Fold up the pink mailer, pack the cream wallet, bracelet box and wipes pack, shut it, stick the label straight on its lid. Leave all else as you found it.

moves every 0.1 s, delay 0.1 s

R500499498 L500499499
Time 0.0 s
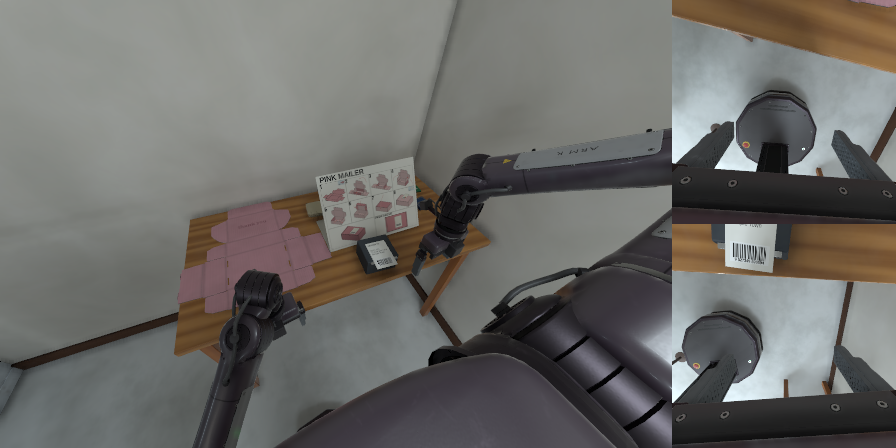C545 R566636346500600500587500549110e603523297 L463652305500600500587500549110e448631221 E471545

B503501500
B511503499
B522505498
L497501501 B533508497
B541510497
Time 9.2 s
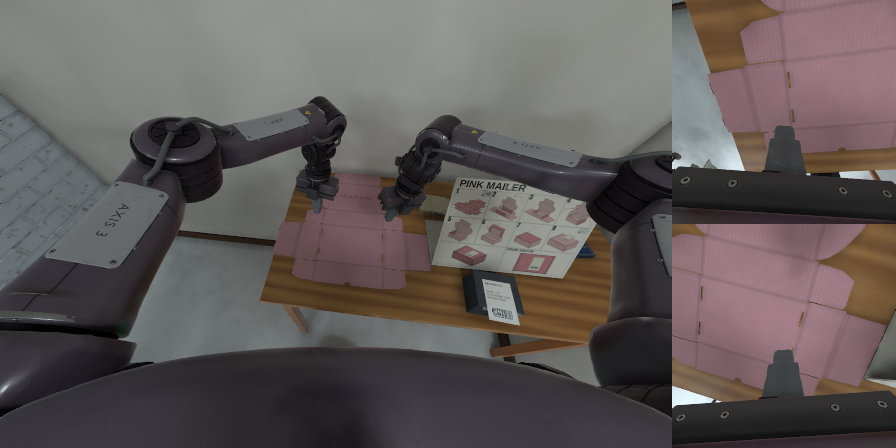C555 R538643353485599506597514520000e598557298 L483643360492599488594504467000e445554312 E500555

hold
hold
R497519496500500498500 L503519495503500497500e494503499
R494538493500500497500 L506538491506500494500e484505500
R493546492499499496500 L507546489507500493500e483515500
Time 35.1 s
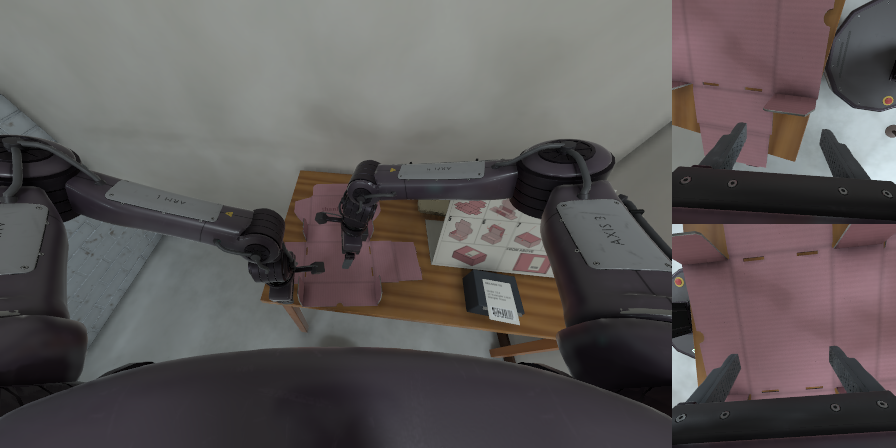C555 R505660335487599499499500600099e576560309 L467658307499599517501517401082e403553301 E500555

R486532503e477516503 L509529497
R487531504 L508526497
R490528502 L505516497
R493524500
R496520500
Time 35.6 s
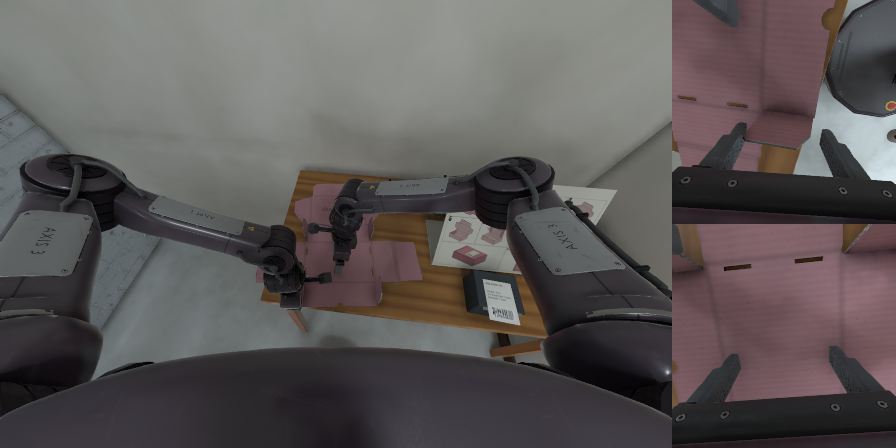C555 R499676336488599499499501600099e565569310 L471670306499599517501517401082e409562304 E500555

R499517499 L501499500
R501513499 L501499507e501497501
R501513499 L500500514e500496501
L499500513e499496501
L500500506
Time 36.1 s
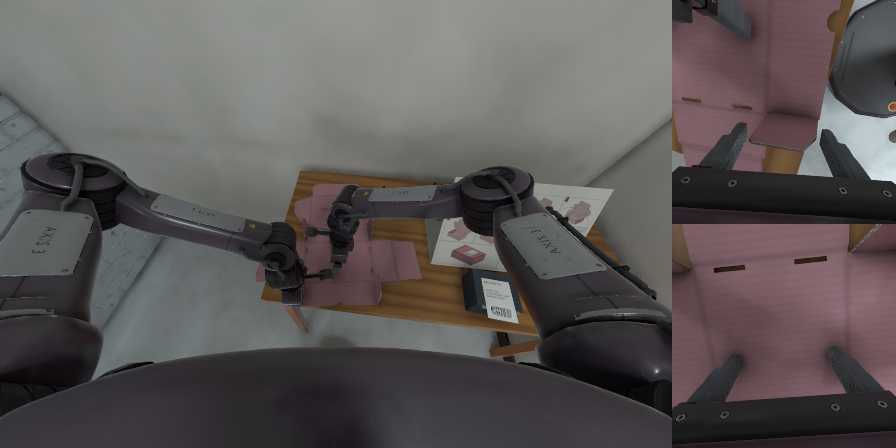C555 R497681339488599500499500600099e562572312 L471671310499598517501517402082e409562306 E500555

L500496506
L500493508
L500491510
L500489512
L500489514
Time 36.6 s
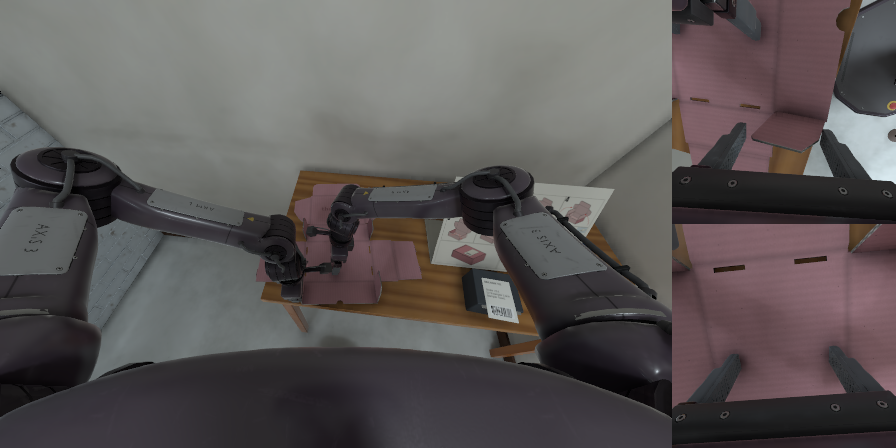C555 R497680339488599500499500600099e562572312 L471668313499599516501516401083e408560306 E500555

L500489515
R501514498500499500500 L500490518
R501514497 L500491519
R501513497 L499493521
L499495522
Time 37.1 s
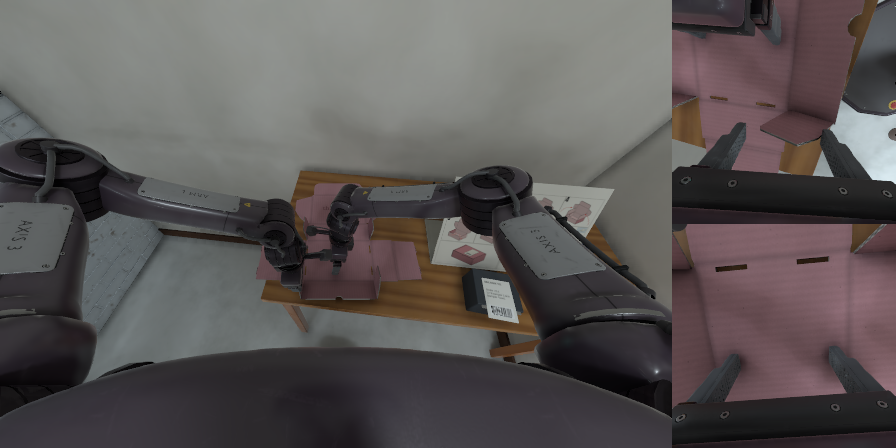C555 R497680339488599500500500600099e562572312 L471662319499599515501515401083e408556306 E500555

L499497523e501495502
L499500524e503496503
L499503523e504499503
L499507522
L499510522
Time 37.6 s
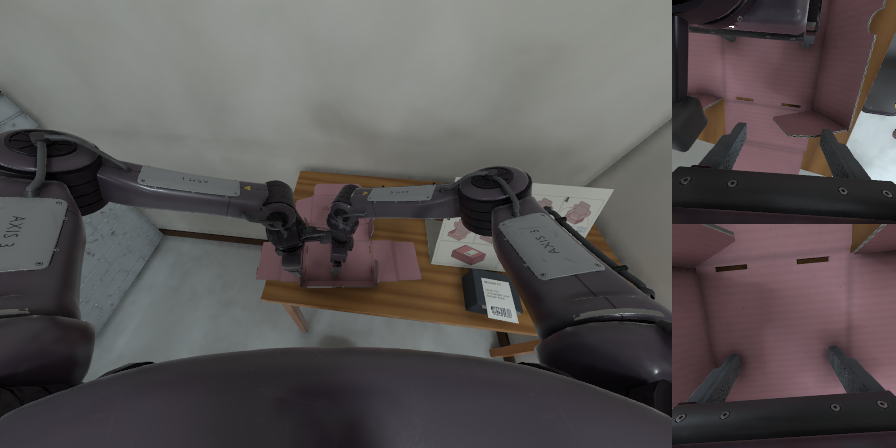C555 R497681339488599500500500600099e561572312 L471660329500599515501515401082e409553307 E500555

L499512519
L499511511
hold
hold
hold
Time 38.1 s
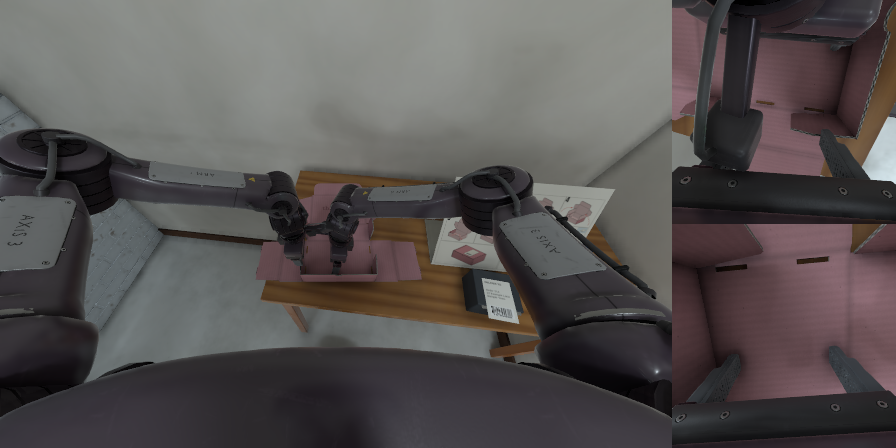C555 R497680339488599500500500600099e562572312 L471661337500599516501516401081e410554307 E500555

L498508500502501500500
R501509497 L498508502
R501490497
R501468497500500501500
R499449496e514470504 L498505496
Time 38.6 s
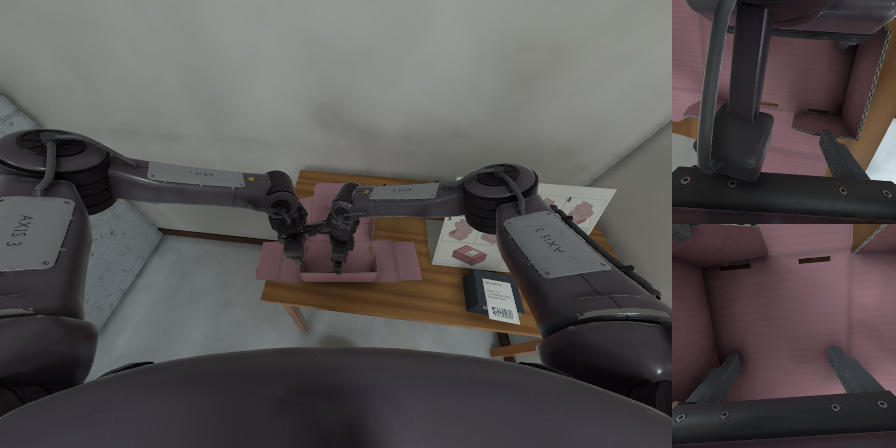C555 R497677337488599499499501600099e563571310 L471661337501599516501516401081e410554305 E500555

R500448490500500500500
R500466478499500500500
R500490470498500500500
R500518480 L498506498501501501500
R500538496
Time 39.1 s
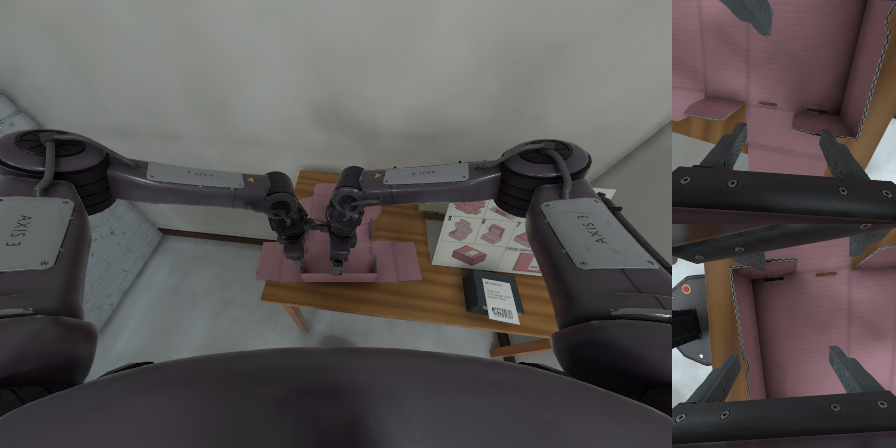C555 R497661328487599499500501600099e571561311 L471661337500599517501517401081e410554306 E500555

R500542503
R500537504499500500500
R500529501497500500500
R500520500496500500500 L498504498
R500510500497500500500 L498493508498500501500
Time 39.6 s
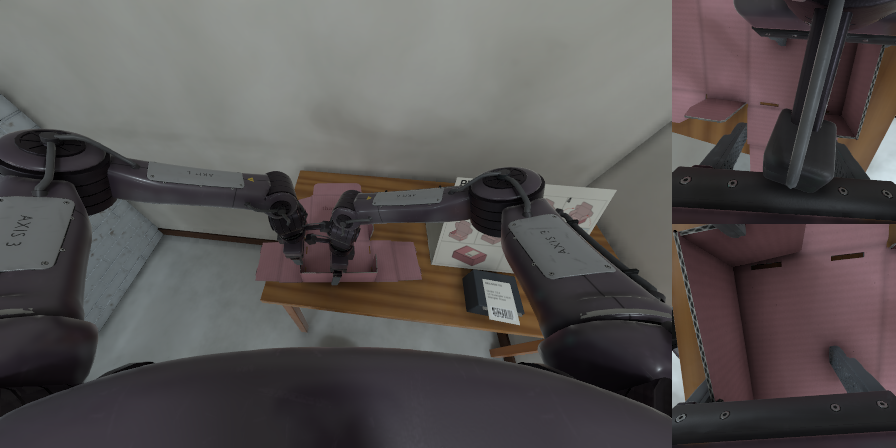C555 R497680329488599495500505600099e566572310 L470661337500599517501517401081e410554306 E500555

L499483521495500500500
R501509500 L500485537492500500500
L500494544488501501500e532498514
L500501545488501500500e542504515
L500506543491500500500e548508513
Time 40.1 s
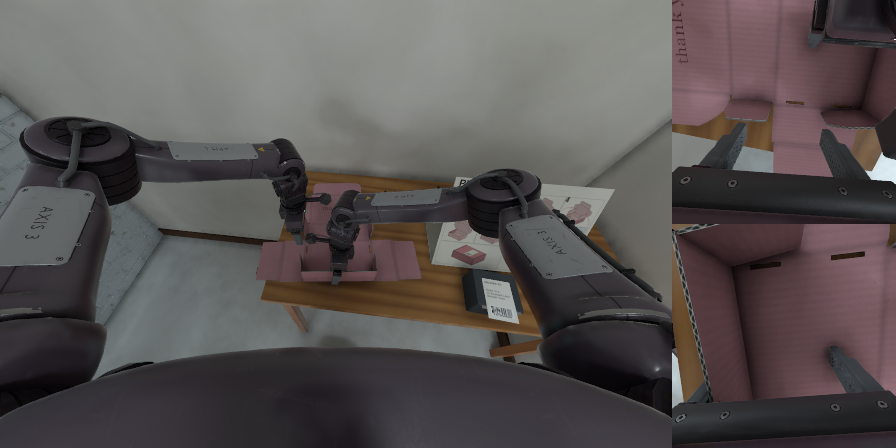C555 R497680330488599496500504600099e565573311 L470656354500600501500501400082e418552310 E500555

Re494502500 L500516533495499500500e544515508
L500525522
L498531511
L498532503
L499522493
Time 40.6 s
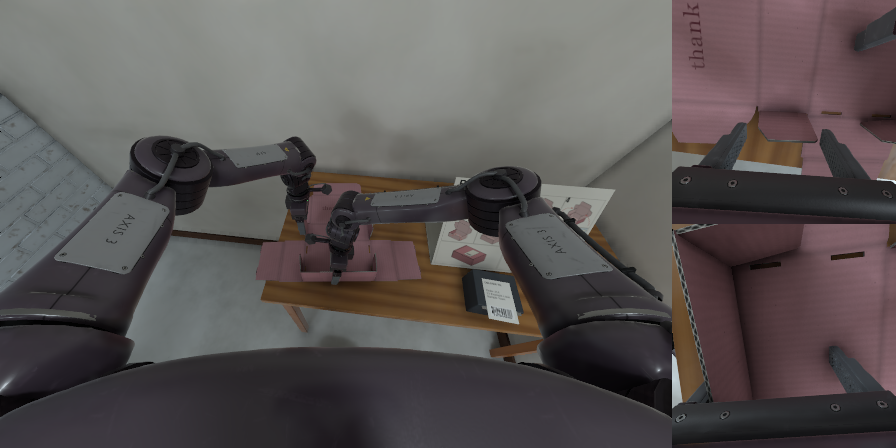C555 R497680330488599496500504600099e564572311 L470668367500600494500494400082e438561313 E500555

L500509486
L500501489
L499500494
L500498494
L500494493
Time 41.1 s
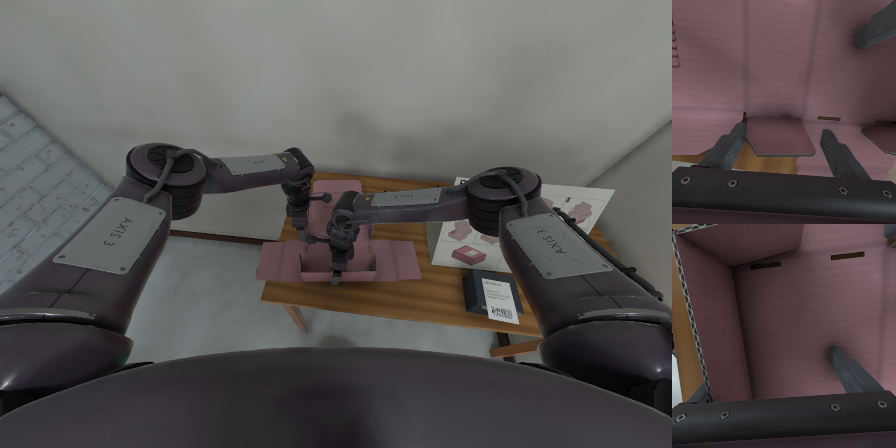C555 R497680330488599496500504600099e565572311 L470672363500600496500496400083e435564312 E500555

L500491490
L499491487
L499491485
L500492483
L499493481498500500500
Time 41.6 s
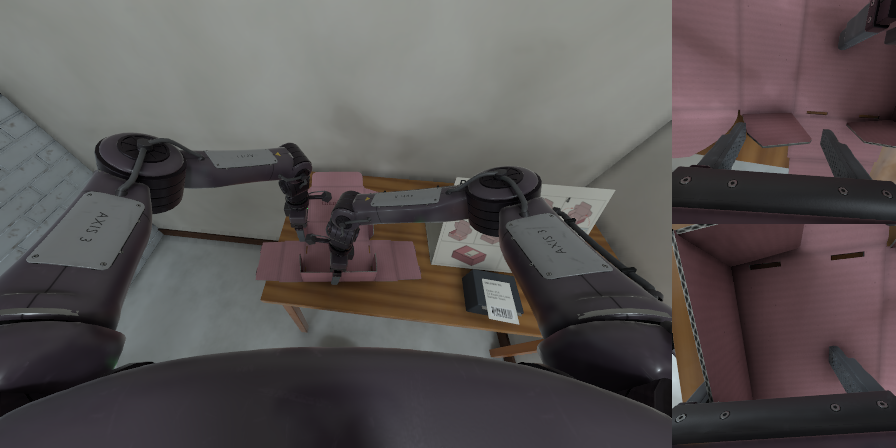C555 R497680330488599496500504600099e564572310 L470666360500600497501497400084e430560312 E500555

L499494480
L499496478498501500500
L499498477499501501500e491495499
L498500477e493495499
L499502476498500500500
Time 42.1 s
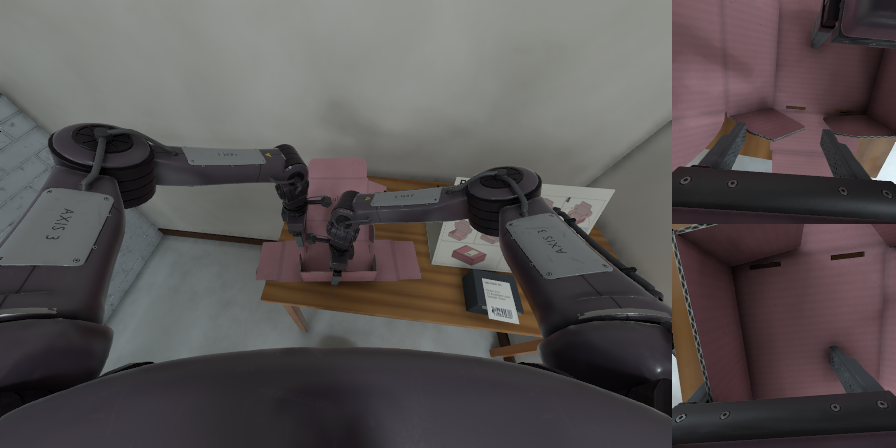C555 R497680330488599496500504600099e565572311 L470661351500600500500500400083e422555311 E500555

L499505476
L499507476498500500500
L498510476
L498512478498500500497
L499512485
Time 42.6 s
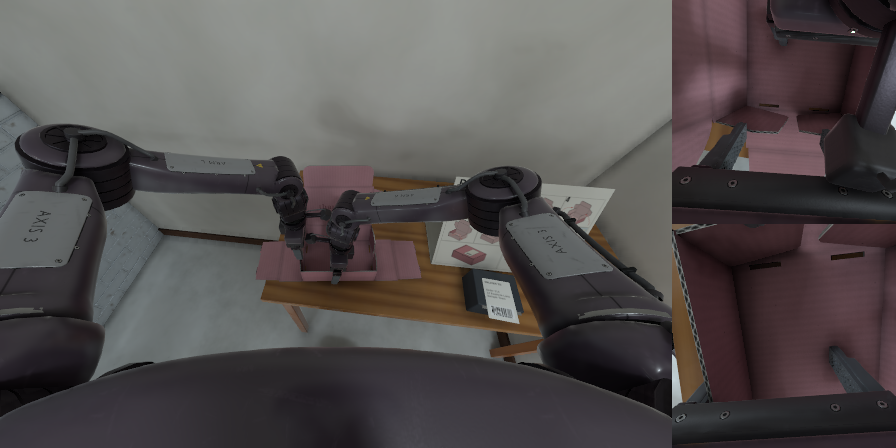C555 R497680331488599496500504600099e564572311 L470662341500600502500502400082e415554309 E500555

L498509493498500501495
L498508497
L498509497
L498510498
L498513498
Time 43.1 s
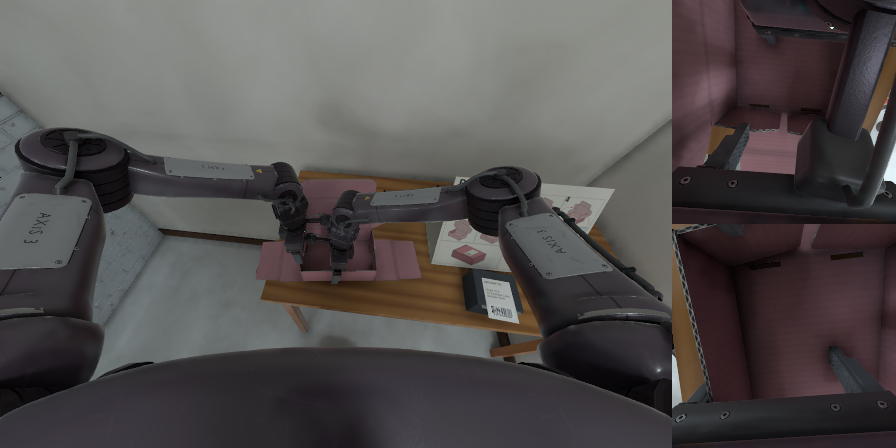C555 R497680331488599496500504600098e564572311 L470663338500600501500501400076e414555309 E500555

hold
hold
R501487498
R501465497
R501451498
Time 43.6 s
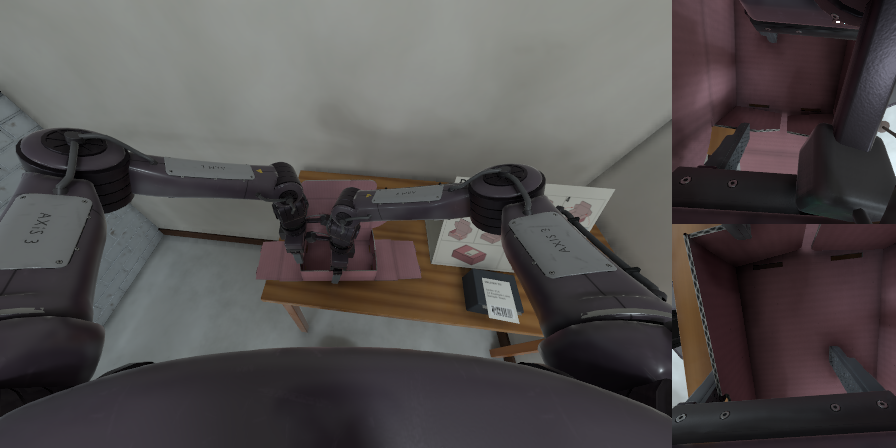C555 R497675330488599495500505600099e565571311 L471663338500600501500501400075e415555309 E500555

R505451498498502500510e513472502
R515463501498512498500
R526477503498523497500
R534486504498529496500
R538490506498531496500
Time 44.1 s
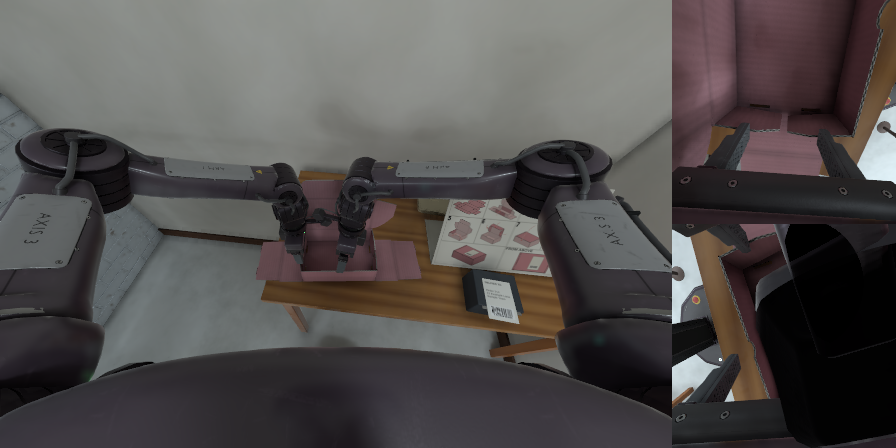C555 R506656331489599495524508597100e576560311 L471663338500600502500502400075e415555309 E500555

R539492506497531496500
R539493506498531496500e527496488
R539495506498531496500e524497488
R540498506498531497500e526501485
R541504506499531499500e528504482
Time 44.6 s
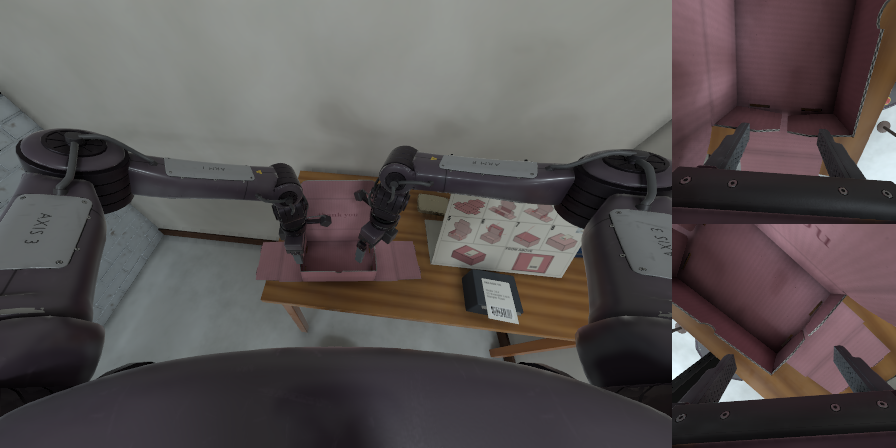C555 R527652334493600496575508565109e591560304 L470664338500600502500502400076e414556308 E500555

R543509507499531500500e528504480
R543511508499532501500e526505479
R541513507500530501500e523507479
R534518506500524500500e515508485
R524525504500517499500e506509493
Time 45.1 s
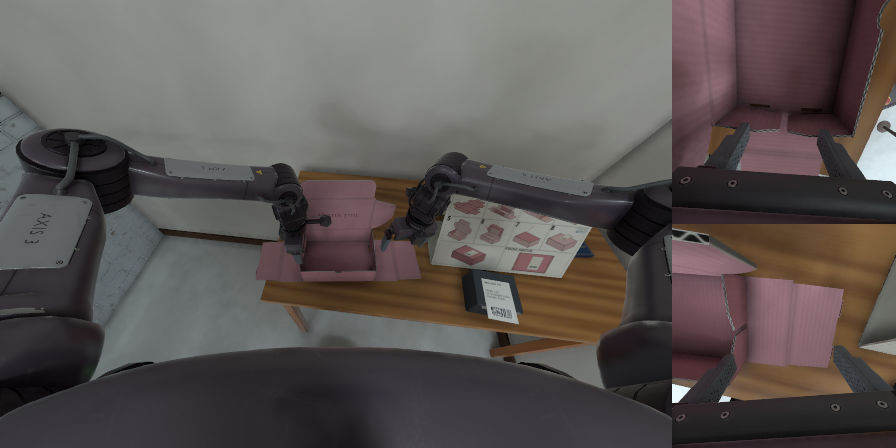C555 R550658338491600499599509513109e606562293 L470664338500600502500502400075e414555309 E500555

R512532503500509498500
R504536501500503498500
R500534500500500498500
R500530500
R499523501
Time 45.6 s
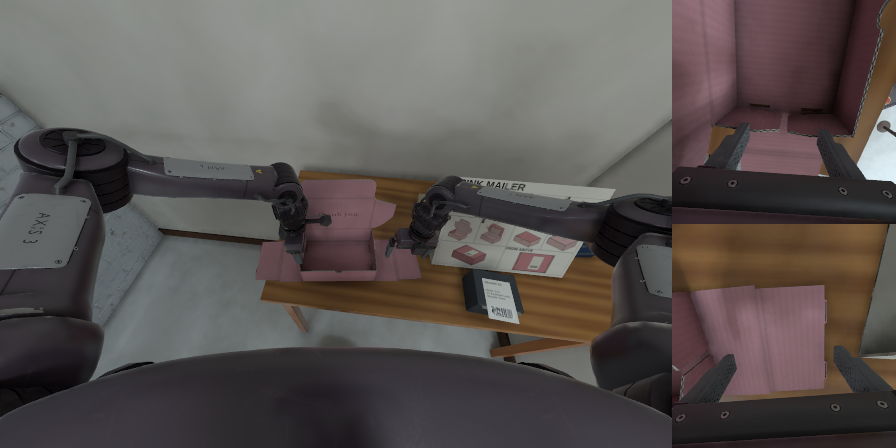C555 R556675338494600500600506501109e605568292 L470663338500600502500502400075e414555308 E500555

R498515500
R496506500
R495501500
R495500500
R495500500500500500500
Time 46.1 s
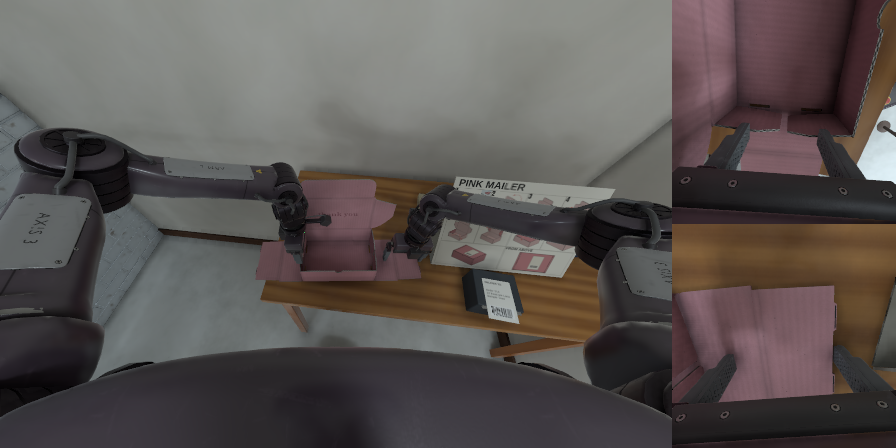C555 R555680338495600500600505501110e603572294 L470663338500600502500502400075e414555309 E500555

R495499500
hold
R496497500
R496495500
R495491500500500502500
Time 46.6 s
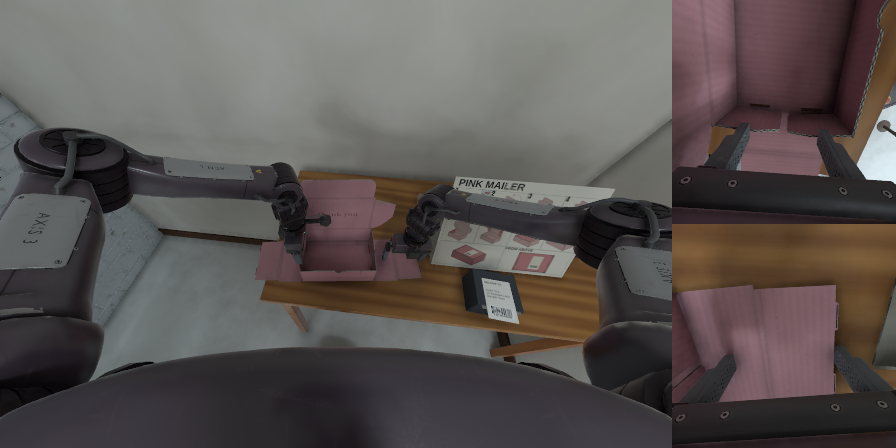C555 R554680338495600500600505501110e602572294 L470663338500600502500502400075e414555308 E500555

R495487500500500503500
R493483500500500504500e505491498
R491481500500500505500
R488480500500500506500
R485480500500500505500
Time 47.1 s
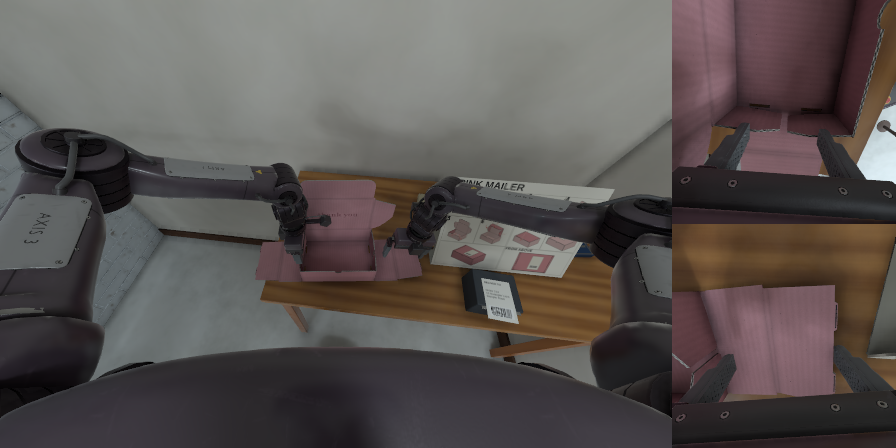C555 R553672338490600500600510500110e605569292 L470663338500600501500501400075e414555309 E500555

R482483500
R481486500500499500500
R479491500500499495500
R478496500500500490500
R476500500500500487500
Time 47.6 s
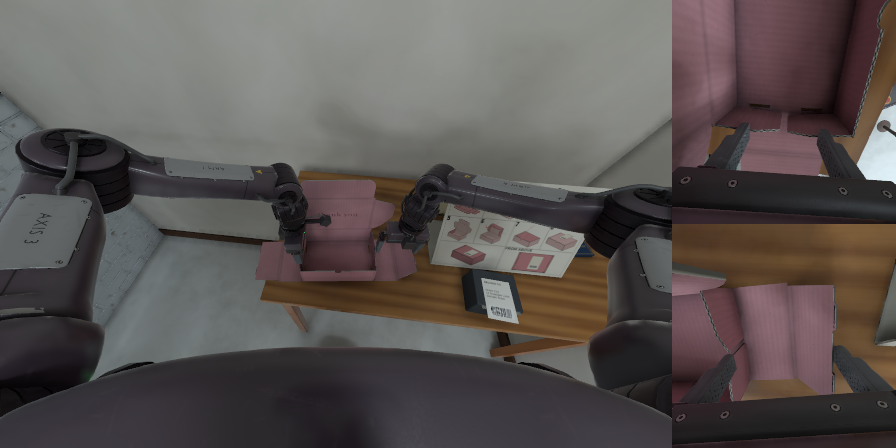C555 R545664338495600500600505500110e602566295 L470663338500600502500502400075e414555309 E500555

R476503500500499486500e458499527
R476506500500499488500e456498524
R477508500500500493500e464497517
R477508500500500504500e486500506
R477506500500499515500e513505494
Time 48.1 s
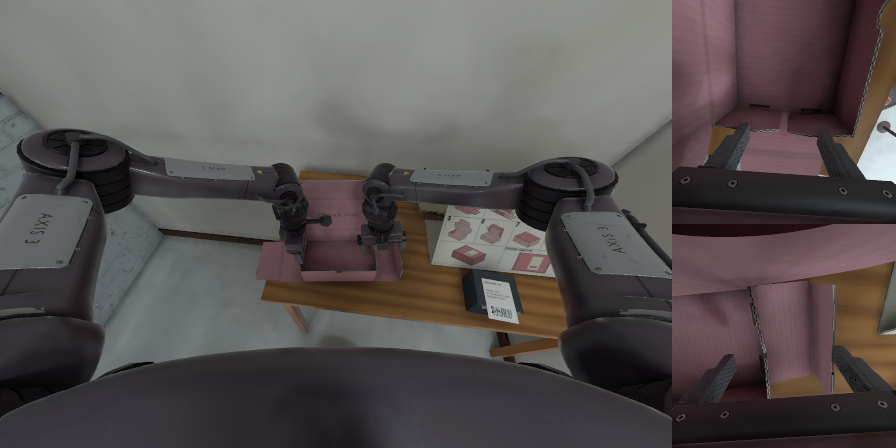C555 R534665338517598500598483500110e581565308 L471664338500600502500502400075e415555309 E500555

R481507500500499522500e529514485
R486509500500500524500
R493512501500500524500
R499514500500500522500
R498509500500500518500
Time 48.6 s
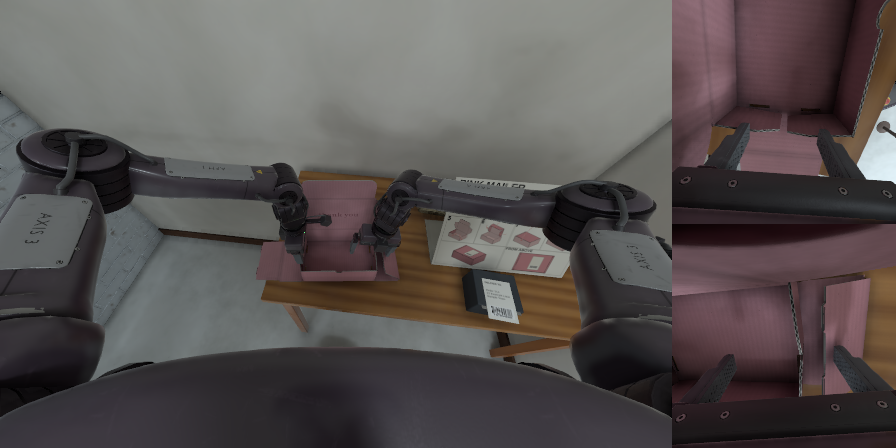C555 R525669338480598500598520500109e593570301 L470664338500600501500501400075e414555309 E500555

R499507500500500512500
R500507500500500506500
R499506500
R499504500
R502500500
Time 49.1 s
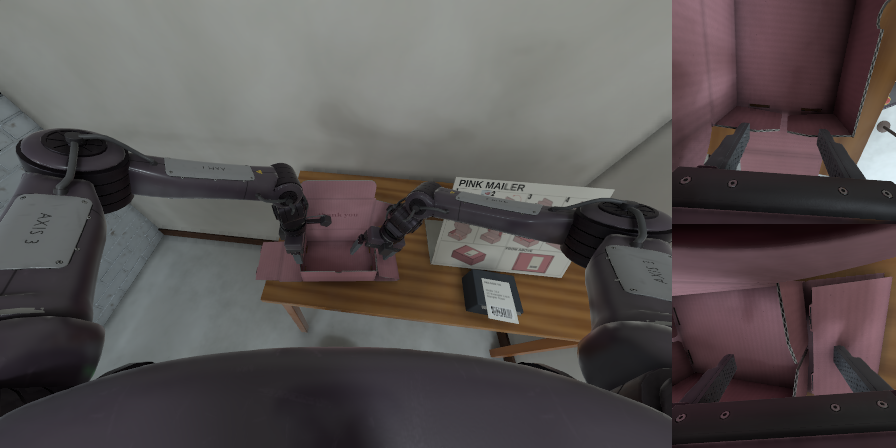C555 R525672338466594500594534501109e600574295 L470664338500600501500501400075e414555309 E500555

R511486501500500498500
R521475501500500495500
R529482501500500491500e508483498
R531499500500500489500e502487502
R518516501500500487500e488501510
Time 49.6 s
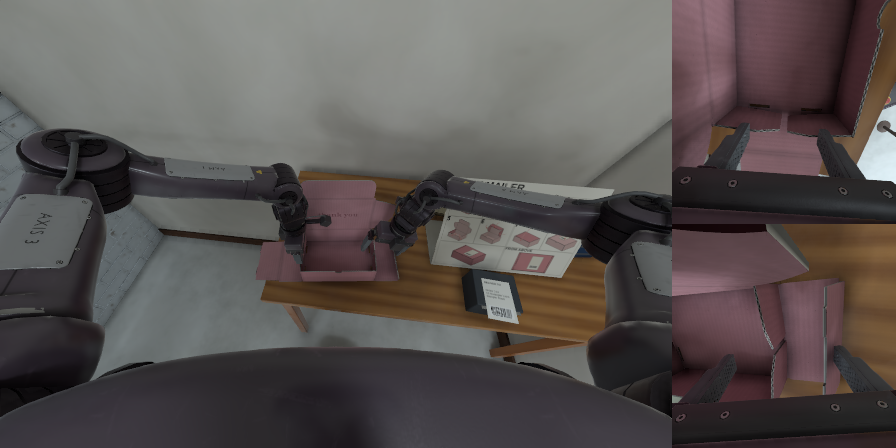C555 R535665338475597500597525501109e603569294 L470664338500600501500501400075e414555309 E500555

R503527501500500487500e477510516
R497527500500500490500
R497521500500500494500
R498518499500500495500
R498515500500500496500
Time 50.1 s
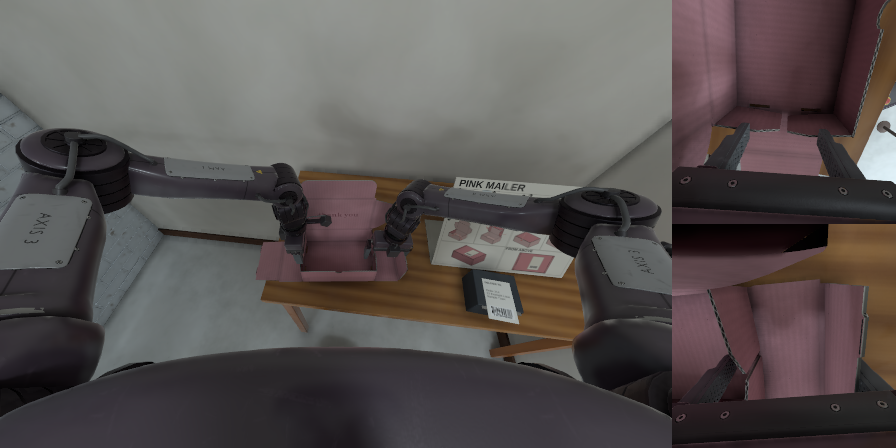C555 R538677338493600500600507501109e595572299 L470664338500600502500502400075e414555308 E500555

R498509500500500498500
hold
hold
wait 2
R500501501
R499501502
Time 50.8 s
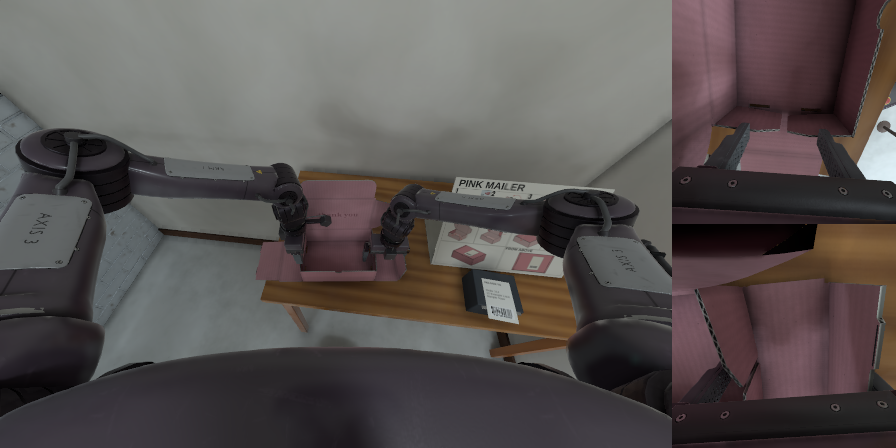C555 R538681338496600500600504501109e592574301 L470664338500600501500501400075e414555309 E500555

hold
hold
R499501500
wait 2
R496500500
R493499500500500502500
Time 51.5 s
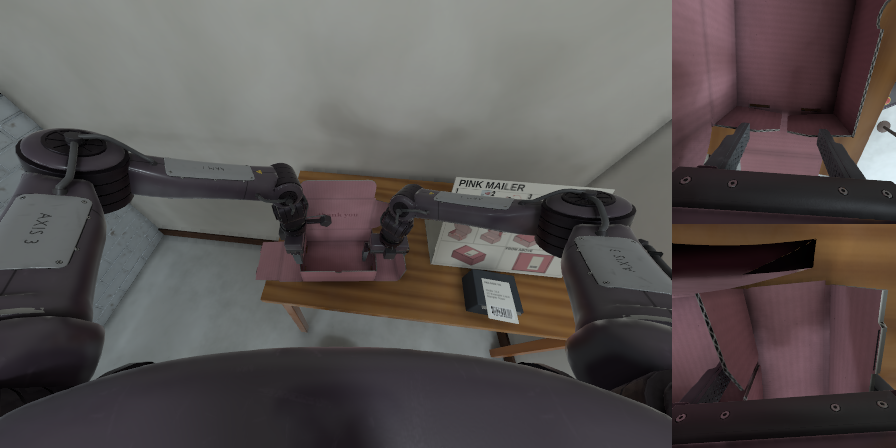C555 R537681339496600500600504501110e591574301 L470664338500600501500501400075e414555309 E500555

R492499500
R490498500500500503500
R489498500
R490498500500500503500
R490494500500499507500
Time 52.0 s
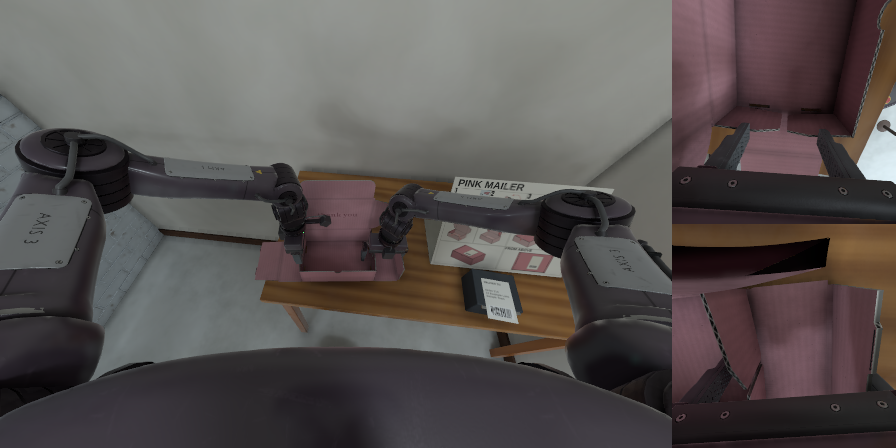C555 R536681339495600500600505500110e591575301 L469664338499600501500501400075e413555308 E500555

R490490500500499512500
R490486500500500516500
R489482500500500518500
R489480500500499517500e521494485
R488479501500499516500e518493486
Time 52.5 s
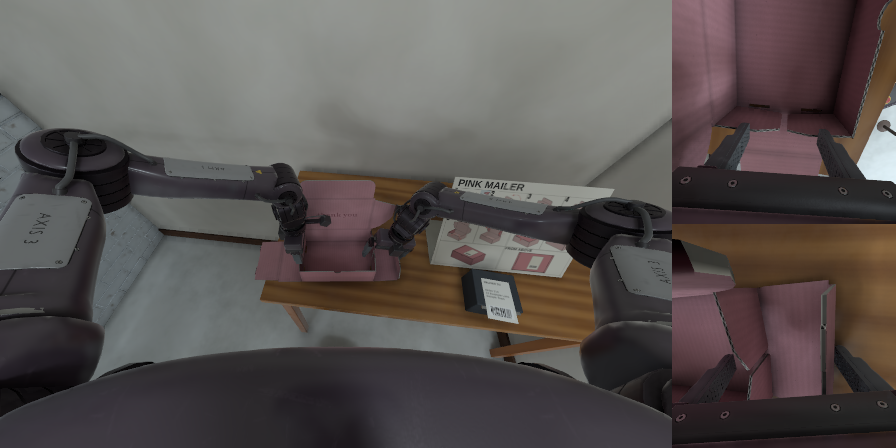C555 R535674339474597500597526500110e600573295 L469663338499600501500501400075e413555309 E500555

R486479501501500516500 L498513497
R484479501502500515494
R483481500503501514500
R486483500504502512489
R488485500504502512500
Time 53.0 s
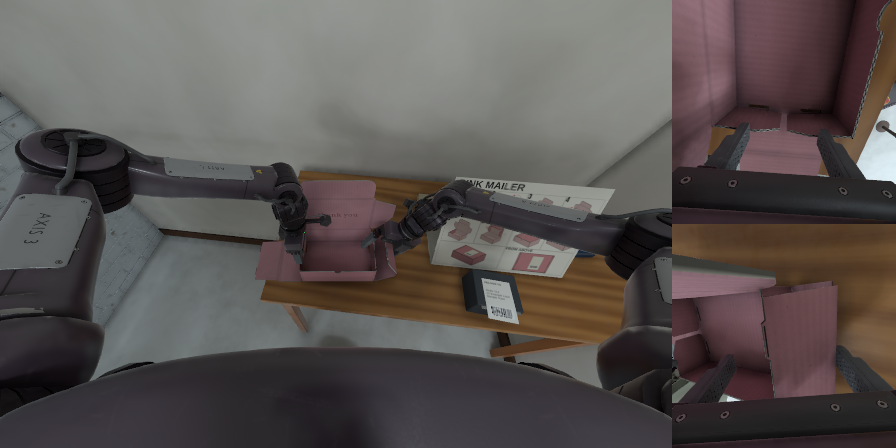C555 R532664339452588503588548500110e609570287 L470663338500600501500501400075e414555309 E500555

R488487501504502512485
R487491501504503510500
R484493502504503507492
R483497501503503504500
R485500502503503502489
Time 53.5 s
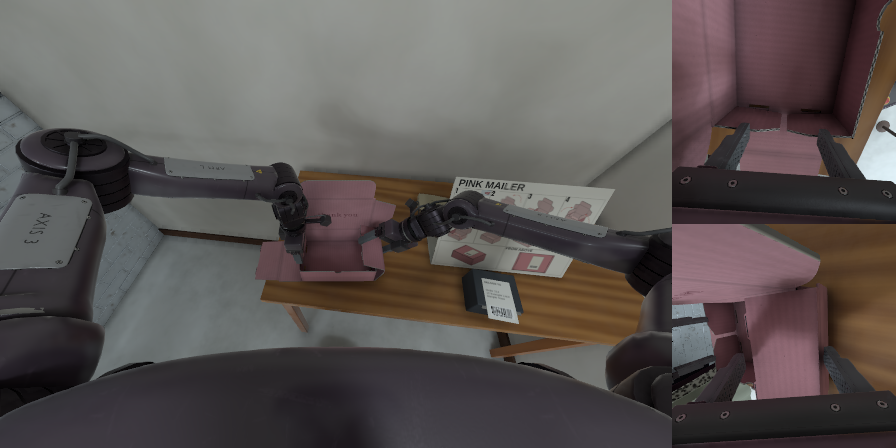C555 R525658339439578512579562501087e614572281 L470663338500600501500501400075e414555309 E500555

R489503501504503500500
R494503502506504499489
R498504501506504498500
R496503501505503497493
R497505502504502491500e495498508
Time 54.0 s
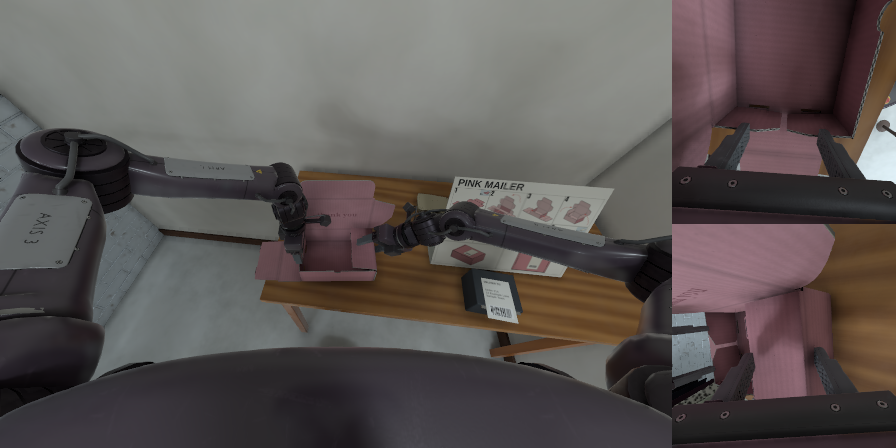C555 R523660340443579524581559500061e614574279 L469663338499600501500501400075e413555309 E500555

R496506502503501486495
R497508503502501483500
R496509503502501483494
R498512502503501483500
R498514502503500483493
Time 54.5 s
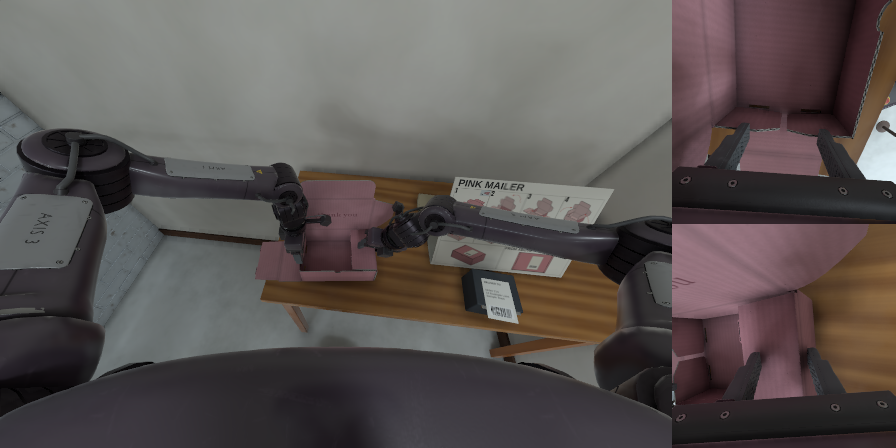C555 R523663341469590529595533500051e608573287 L470664338500600501500501400075e414555309 E500555

R500516502502500482500
R499518502502500483496e470506523
R502519502502500484500e469506520
R503520501502500485500e470509516
R505519500502500487500e475510511
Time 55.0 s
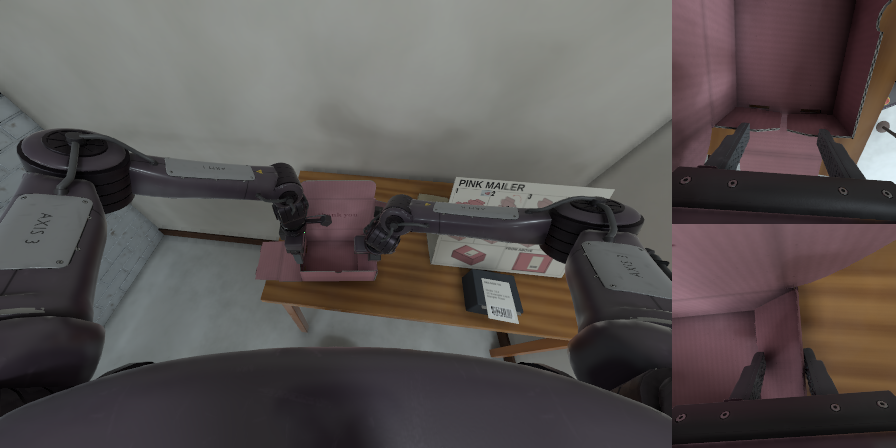C555 R525671341500594534600500501041e594576299 L470664338500600501500501400075e414555309 E500555

R505517500502500490503e481509507
R505513501501500493500e487507504
R504510501501500496500e492504502
R503507501
hold
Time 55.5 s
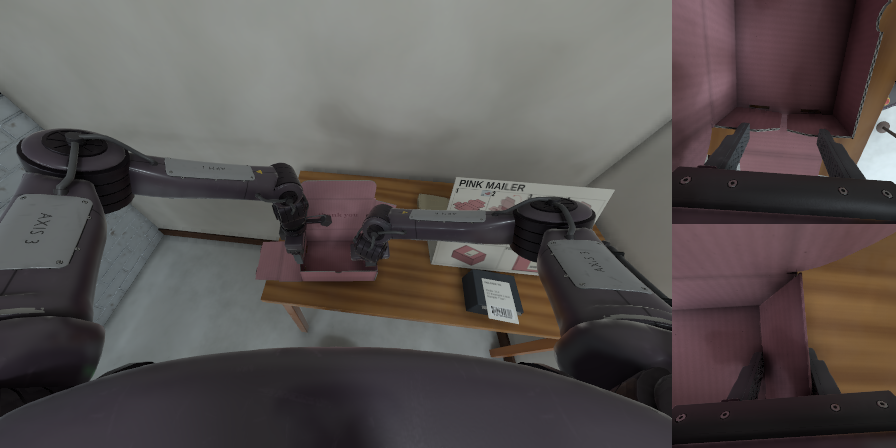C555 R527678341512592536599487501045e585580303 L471664338500600501500501400075e415555309 E500555

hold
R501500501500500500460
R500500501500500500460
R500500500500500499460
hold
R501500500500500500490
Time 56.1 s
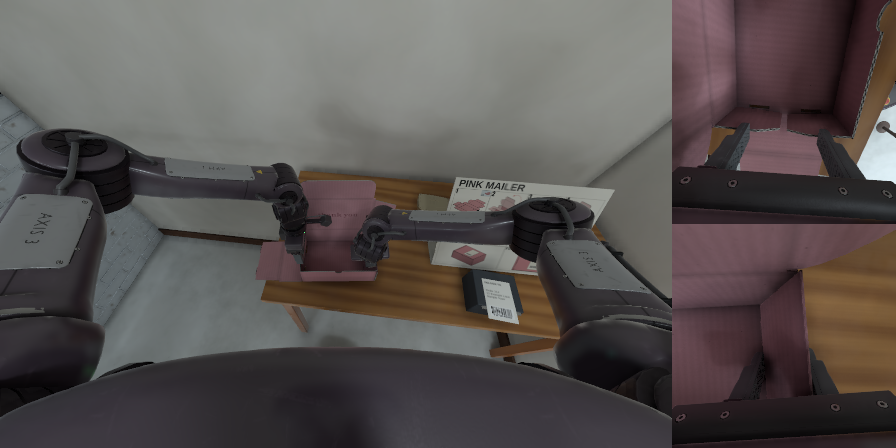C555 R527679341512592536599486501040e584580303 L470664338500600501500501400075e414555309 E500555

R498501501500501499490
R499501501500501498490
R498500501500500499490
hold
hold
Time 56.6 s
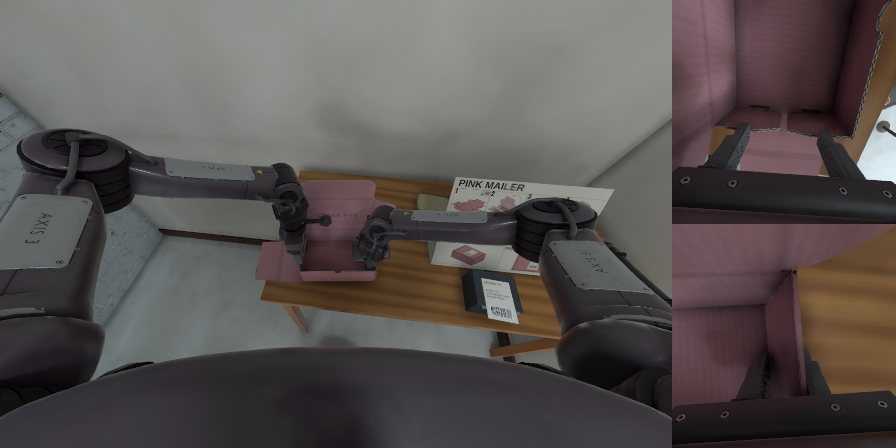C555 R527679341511593536599487501032e585580302 L470664338500600501500501400075e414555309 E500555

R498500501500501498490
R498500501500501498490
R498501501500501499490
R499501501500501501490
R499500501500500503490
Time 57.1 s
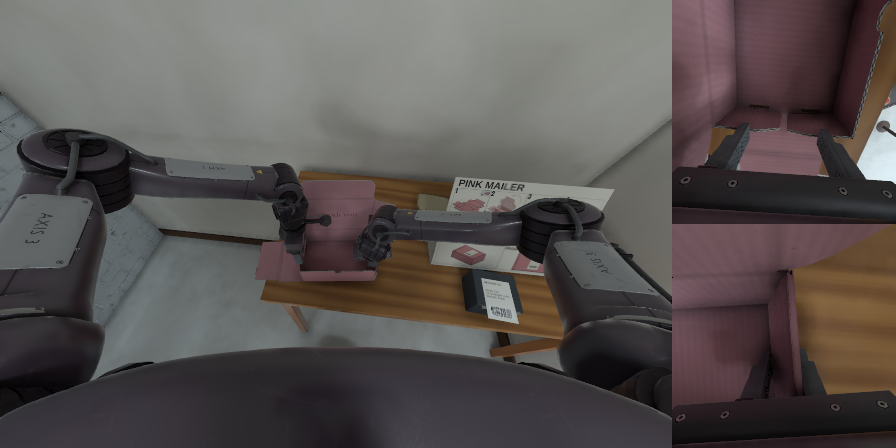C555 R528679341509593536599490501025e587580302 L470664338500600501500501400075e414555309 E500555

R500500501500500503490
R501500501501501502490
R501500501501501502491
R501500501500501502493
R500499501500500502494
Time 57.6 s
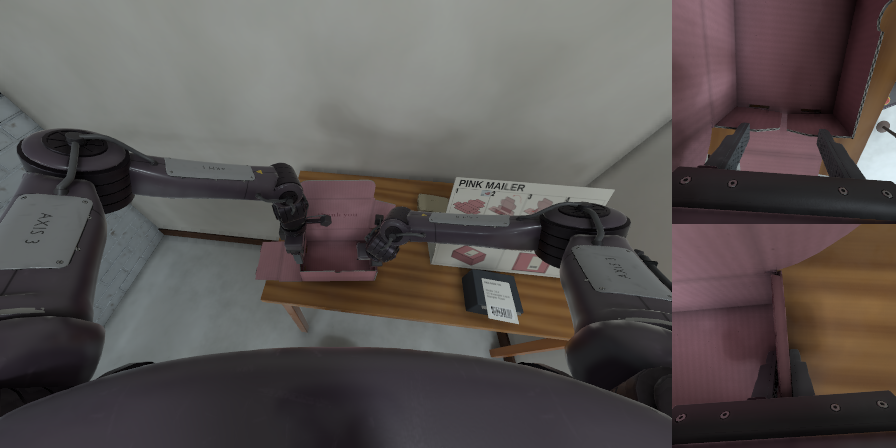C555 R528678341500593536600499501011e593579298 L470664338500600501500501400075e414555309 E500555

R499499500501500502495
R499499500501500501495
hold
hold
hold
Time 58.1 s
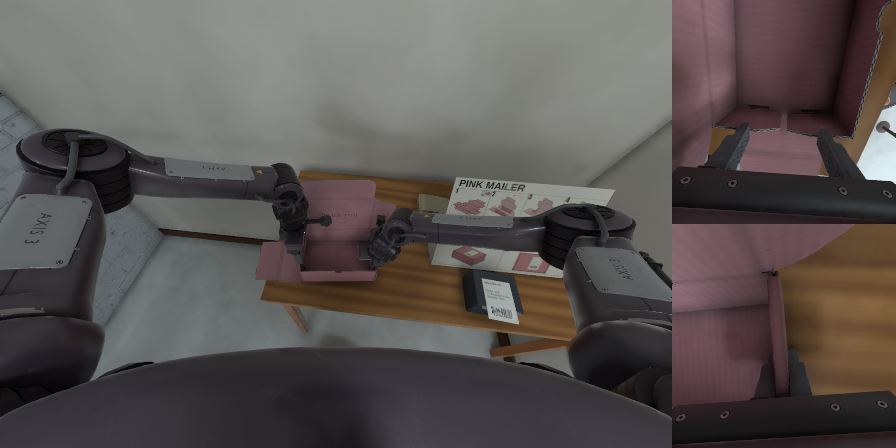C555 R529679341500593536600500501009e594579298 L470664338500600501500501400075e414555308 E500555

hold
R499499502505500502508
R498499504509500501500
R498499505513500500500
R498499506514500500500
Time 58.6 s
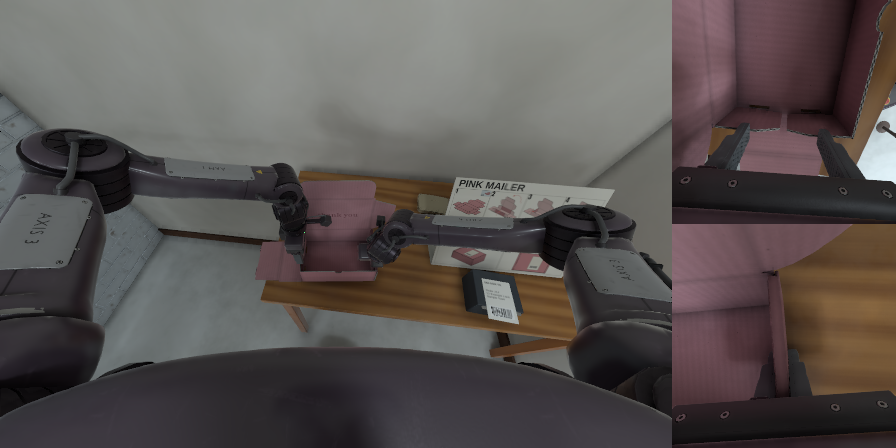C555 R529679341500592538600500501009e594579297 L470664338500600501500501400075e414555308 E500555

R498503506512500500508
R498509504508500501508e499500501
R498514502e497502502
R499518501
R499518501503499500508
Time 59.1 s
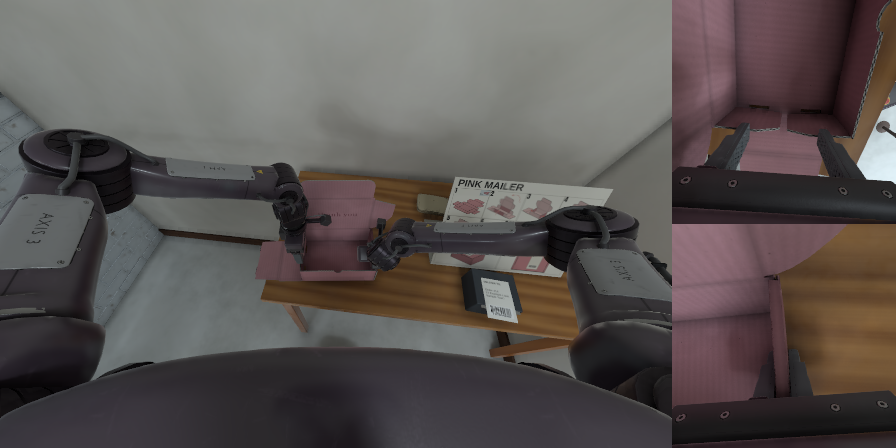C555 R528678344500588548600500500010e595579298 L470664339500600501500501400076e415556310 E500555

hold
hold
hold
hold
hold
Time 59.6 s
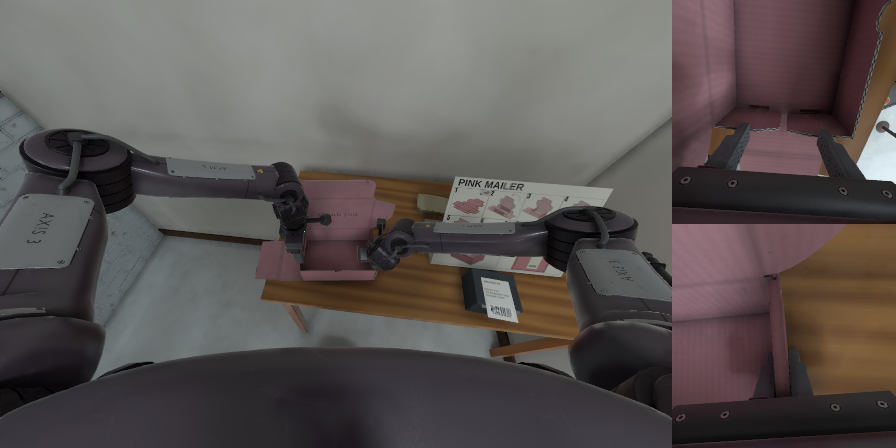C555 R528678344500588548600500500010e595579298 L470663339500600501500501400075e415556310 E500555

hold
hold
R499510501503499500516
R498504501
R498503501
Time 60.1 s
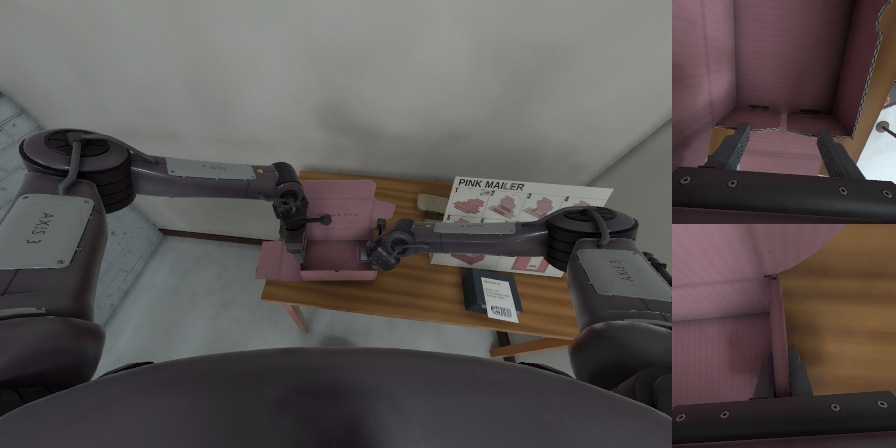C555 R529678344500588548600500500010e595579298 L470663339500600501500501400075e415555310 E500555

R498500501502499500500
R498488499497500500500
R498473498492500500500e501489503
R500468496488500499500e499486506
R500469495486500499500e497485508
